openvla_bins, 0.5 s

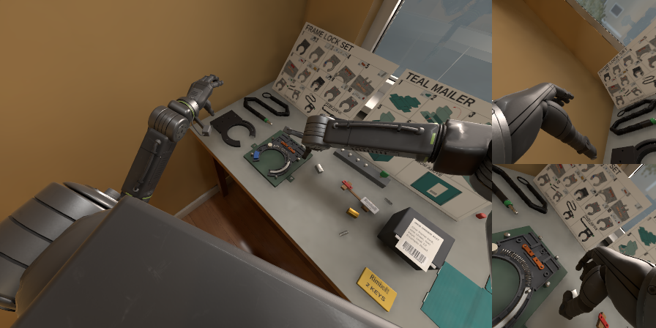R 217 -44 622, -3 56 83, 61 -65 46, 26, tips 13 12 91, 13 66 92, 5 36 63, -9 34 55, -18 33 50. L -96 -209 571, 29 -16 94, -28 93 24, 81, tips 13 10 103, 18 -89 104, 3 -90 105, -11 -90 102, -24 -88 86. Base. Camera 1366, 0 -54 -84

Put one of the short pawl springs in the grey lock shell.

154 188 96 130 91 69 58 128 129 128 128 127 128 128 128 128 128 128 128 128 128 128 128 128 128 128 128 128 255 128 128 128 128 128 128 128 128 128 128 128 128 128 128 128 128 128 128
